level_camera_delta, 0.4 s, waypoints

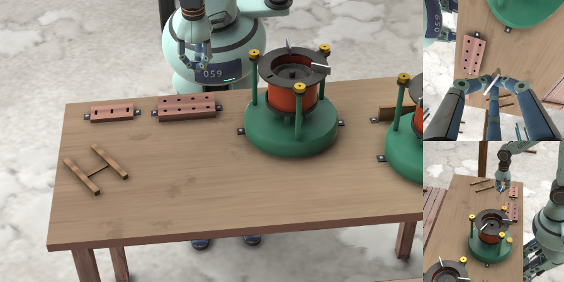R -91 1062 1529, -1 100 1, -15 0 -99, 1, tips 0 -11 146, 5 5 145, -6 5 145. Base. Camera 1289, -3 66 75, 100 5 0

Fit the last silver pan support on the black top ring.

R615455470500449499513t500520488i478486482m522486482
